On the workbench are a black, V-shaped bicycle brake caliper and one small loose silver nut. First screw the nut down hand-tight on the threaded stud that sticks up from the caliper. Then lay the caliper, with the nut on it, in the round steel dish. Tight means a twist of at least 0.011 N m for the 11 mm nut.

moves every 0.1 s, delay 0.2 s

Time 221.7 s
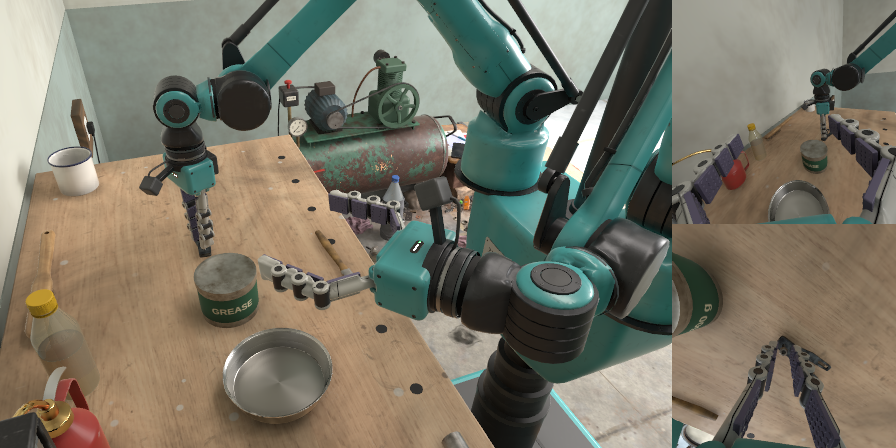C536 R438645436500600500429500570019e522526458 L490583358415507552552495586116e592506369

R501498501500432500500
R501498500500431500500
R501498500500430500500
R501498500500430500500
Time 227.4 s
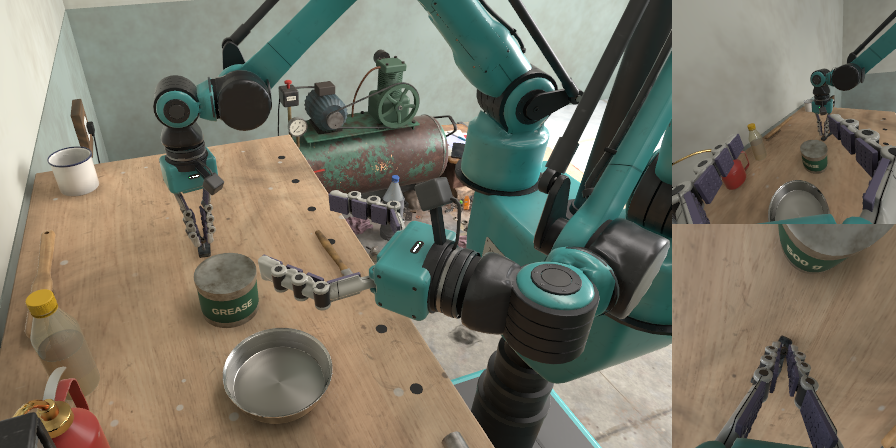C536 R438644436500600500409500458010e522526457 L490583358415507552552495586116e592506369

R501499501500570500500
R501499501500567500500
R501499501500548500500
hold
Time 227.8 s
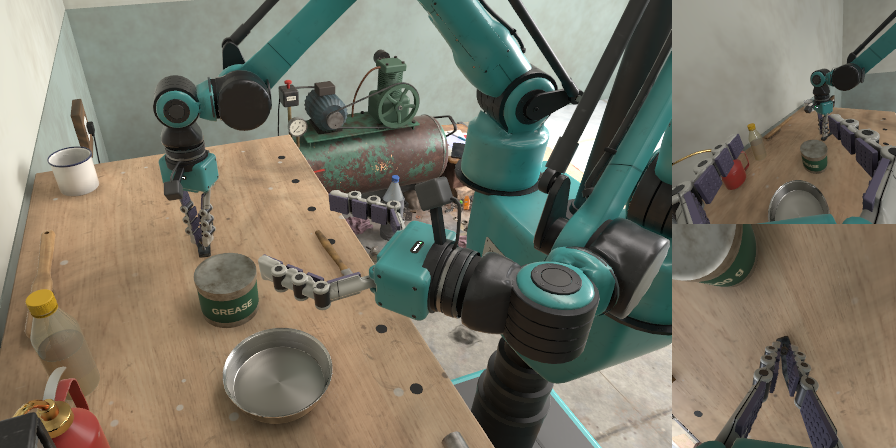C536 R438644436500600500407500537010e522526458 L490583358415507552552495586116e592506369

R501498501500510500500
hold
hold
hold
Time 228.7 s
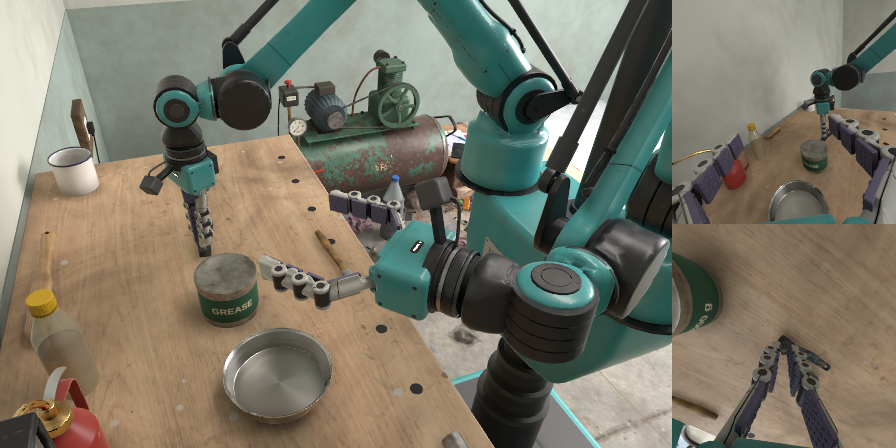C536 R438644436500600500430500572019e522526458 L490583358415507552552495586116e592506369

R501499500500467501500
R501498500500447500500
R501498500500436500500
R501498500500432500500
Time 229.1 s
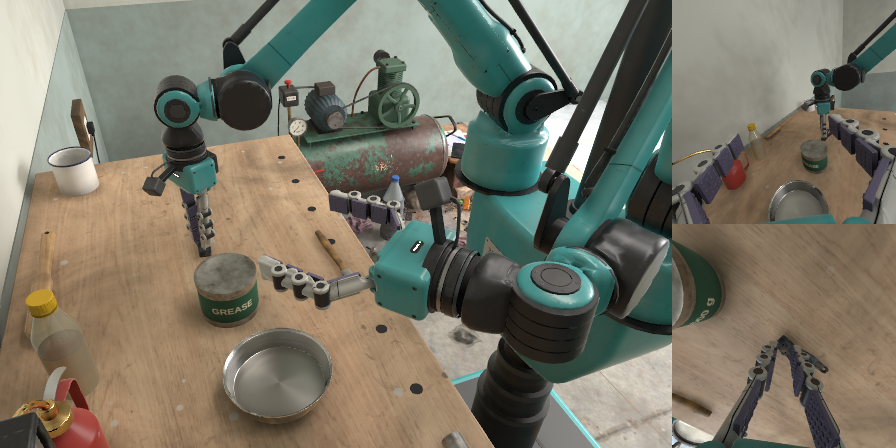C536 R438645436500600500422500562019e522526458 L490583358415507552552495586116e592506369

R501499500500430500500
R501499501500430500500
R501499501500430500500
R501498501500430500500
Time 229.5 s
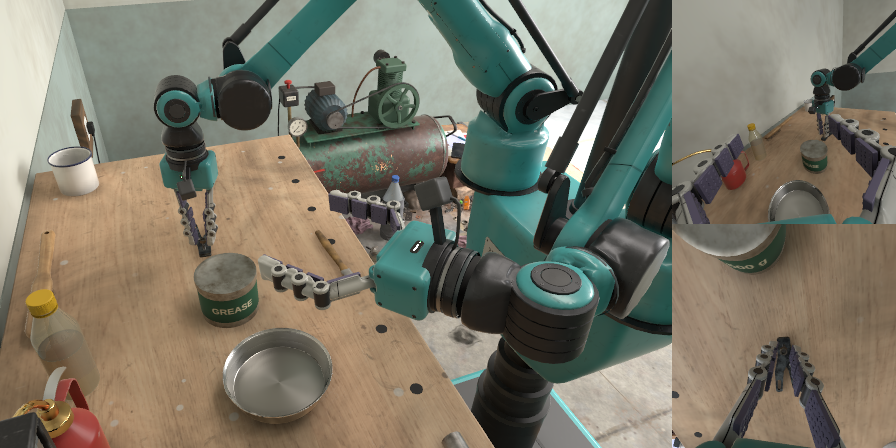C536 R438644436500600500400500492019e522526458 L490583358415507552552495586116e592506369

R501498500500430500500
R501498500500430500500
R500498500500429501500
R500499500500429501500
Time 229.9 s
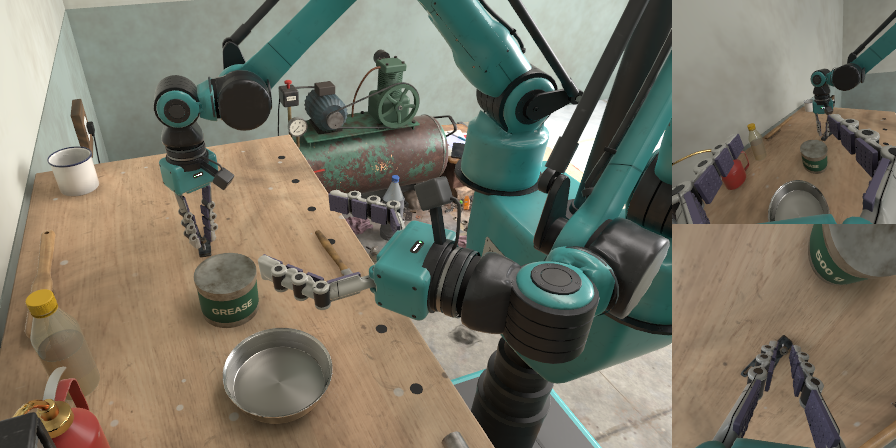C536 R438644436500600500437500423019e522526458 L490583358415507552552495586116e592506369

R501499501500430500500
R501499501500430500500
R501498501500430500500
R501498500500430500500
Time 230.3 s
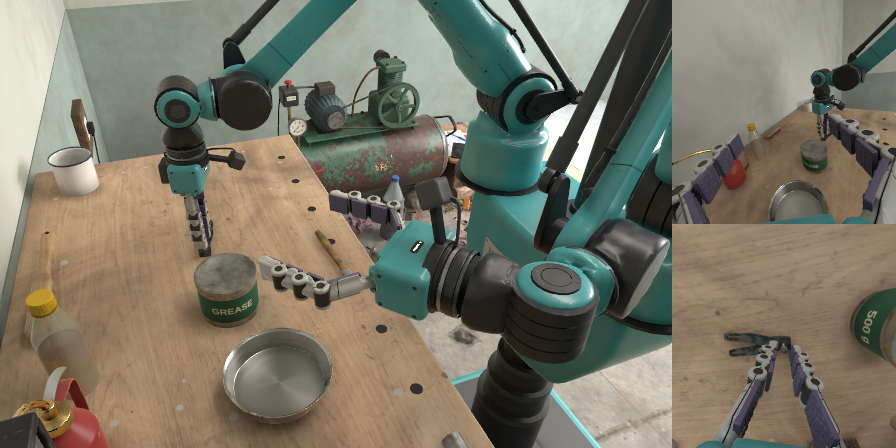C536 R438645436500600500512500401019e522526458 L490583358415507552552495586116e592506369

R501498500500430500500
R501498500500430500500
R501498500500430501500
R501498500500430501500
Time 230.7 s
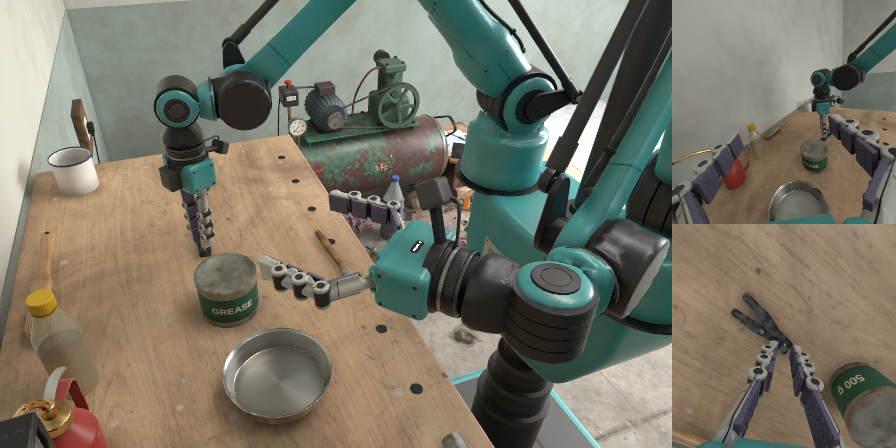C536 R438644436500600500580500440019e522526458 L490583358415507552552495586116e592506369

R501499501500430501500
R501499501500430500500
R501499501500429500500
R501498500500429500500
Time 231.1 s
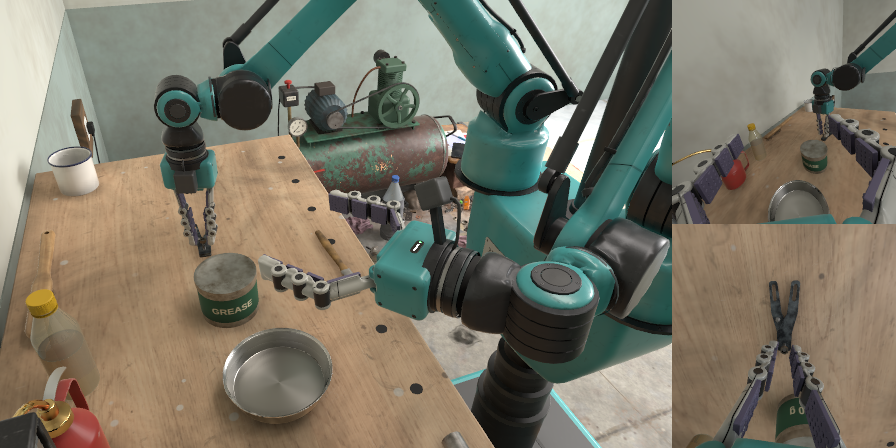C536 R438644436500600500599500516019e522526458 L490583358415507552552495586116e592506369

R501498500500430500500
R501498500500442500500
R501498500500463500500
hold
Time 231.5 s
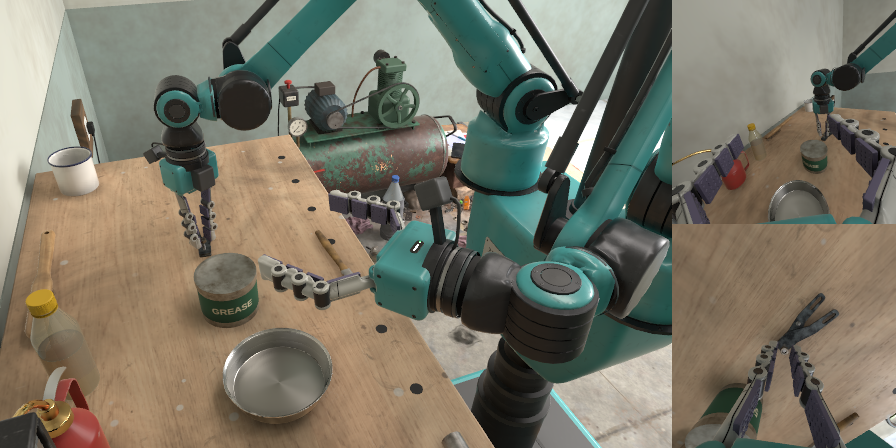C536 R438644436500600500556500583019e522526458 L490583358415507552552495586116e592506369

hold
hold
hold
R501499501500500501489
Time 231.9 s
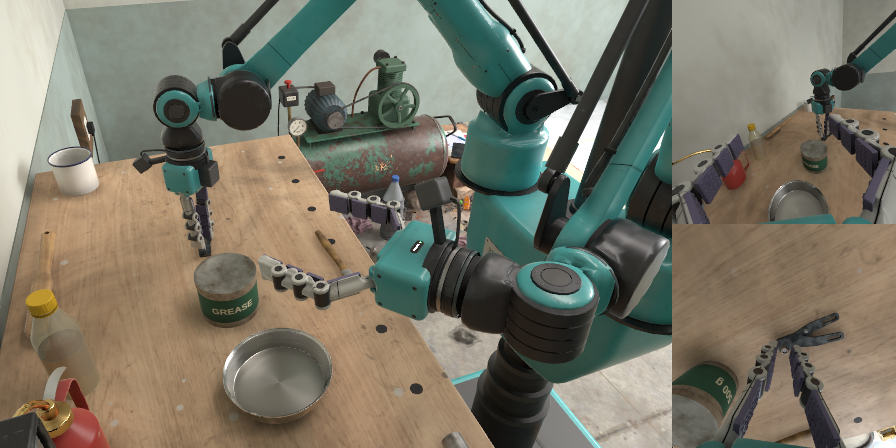C536 R438644436500600500527500596019e522526458 L490583358415507552552495586116e592506369

hold
hold
hold
R500498500500504500500
R500499500500523500500
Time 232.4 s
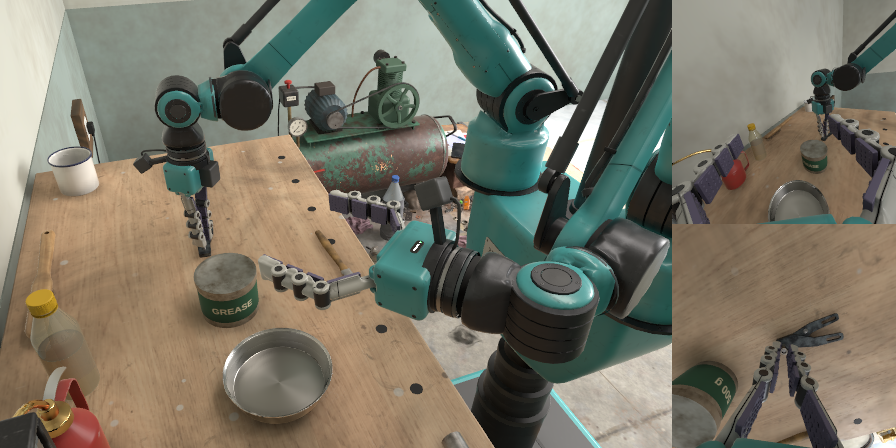C536 R438645436500600500527500596010e522526458 L490583358415507552552495586116e592506369

R501499500500544500497
R501500501500560500500
R501500501499567500500
R501500501499570499500
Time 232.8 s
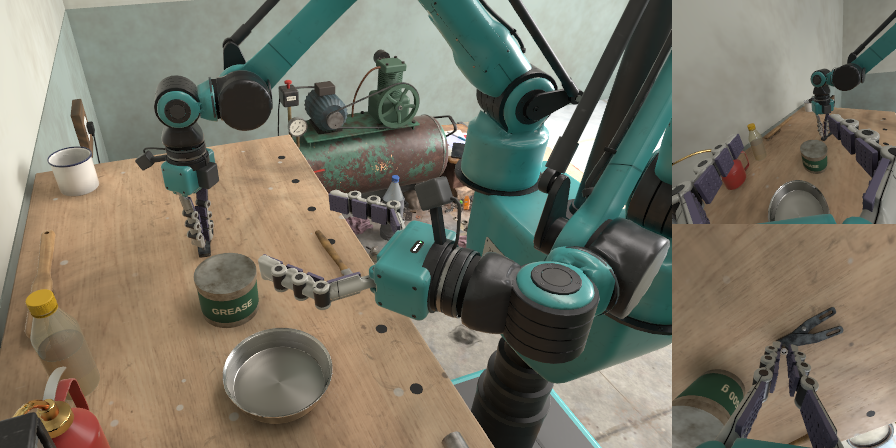C536 R438645436500600500547500588010e522526458 L490583358415507552552495586116e592506369

R501500501500570499500
R501500501500570499500
R501500501500570500500
R501500501500570500500
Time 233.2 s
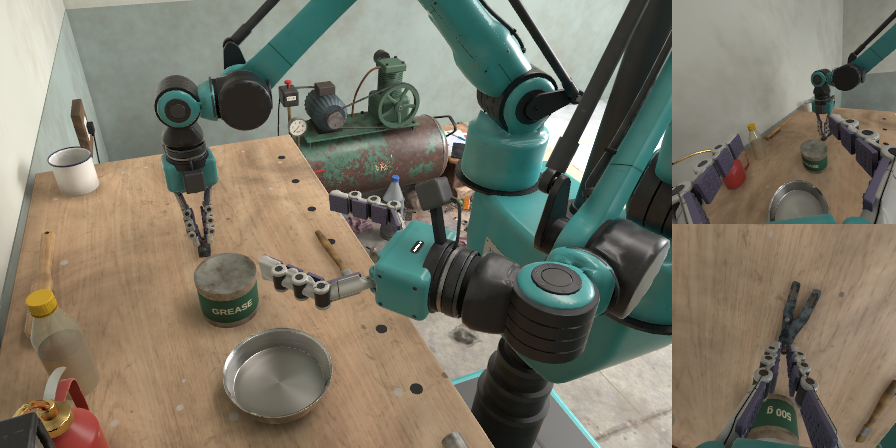C536 R438645436500600499595500530010e522526458 L490583358415507552552495586116e592506369

R501500501500570500500
R501500501500570499500
R501500500500570499500
R501500501500571500500
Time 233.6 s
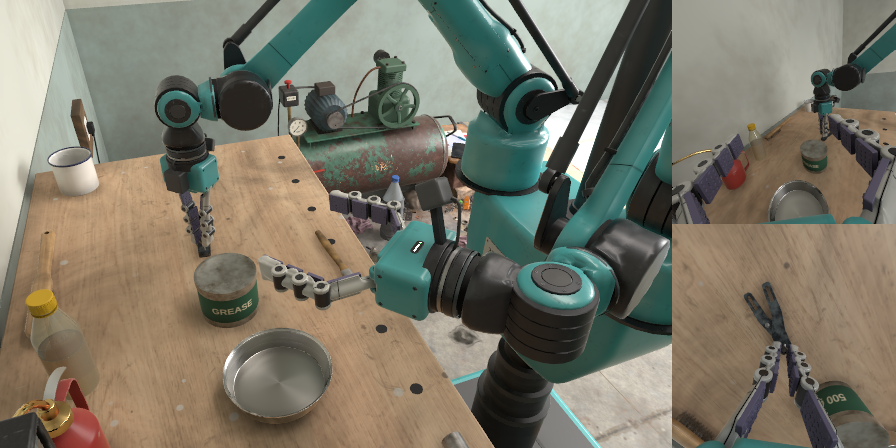C536 R438645436500600500588500452010e522526458 L490583358415507552552495586116e592506369

R501500501500571500500
R501500501500570500500
R501500501500570500500
R501500501500570500500
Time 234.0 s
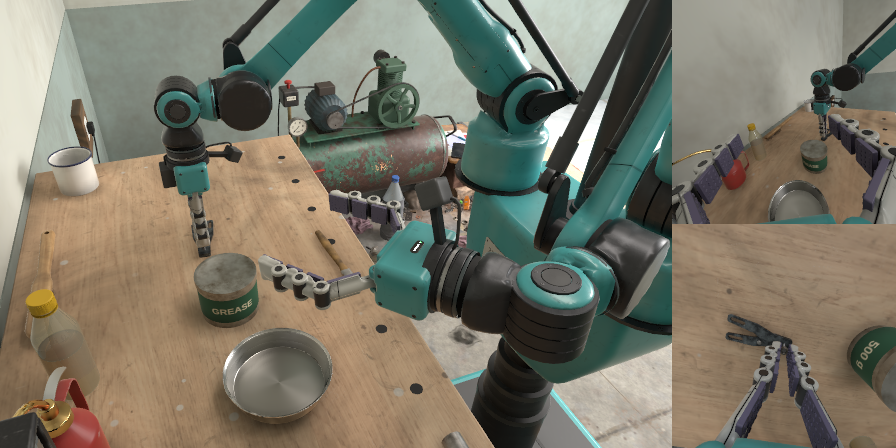C536 R438645436500600500526500404010e522526458 L490583358415507552552495586116e592506369

R501500501500570500500
R501500501499570500500
R501500501499570500500
R501500501499571500500
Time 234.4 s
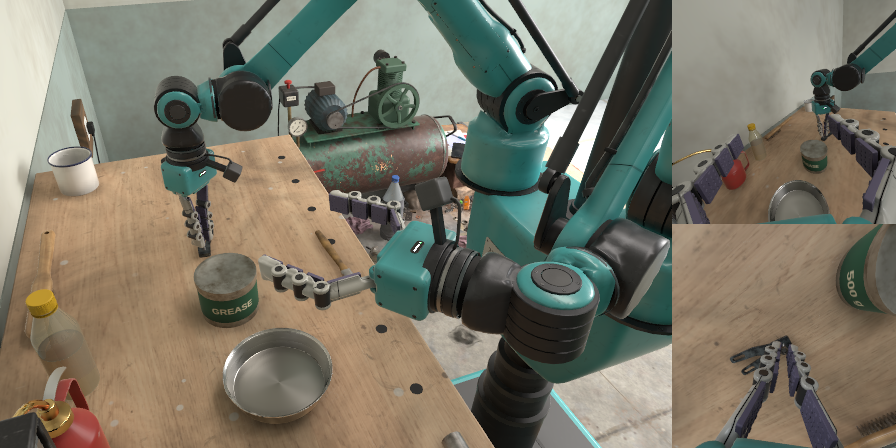C536 R438645436500600500449500414010e522526458 L490583358415507552552495586116e592506369

R501500500500571500500
R501500500500570500500
R501500500500570500500
R501499500500570500500
